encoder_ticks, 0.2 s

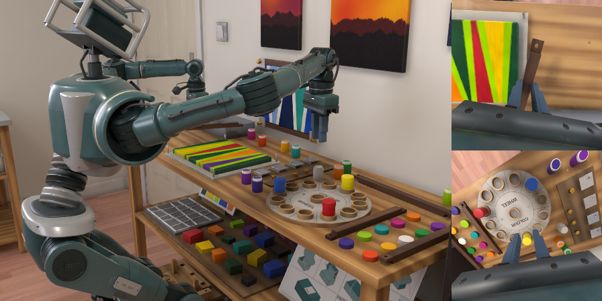R joints 114 44 -105 72 106 -98 36, 542 -314 183, -1 0 -100, 16 99 0, 26. L joints 105 57 -101 94 99 -92 28, 481 323 103, -1 0 -100, 13 99 0, 19. Torso joints 261. Base. Camera -309 -1310 541, 47 83 -29, 87 -49 -3
3341,2547,859,2862,3249,936,2457,26,3245,2702,899,3112,3170,1003,2363,19,261,0,0,2048

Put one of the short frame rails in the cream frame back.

3341,2548,859,2863,3248,936,2457,26,3245,2702,899,3112,3170,1003,2363,0,261,2,-29,2101
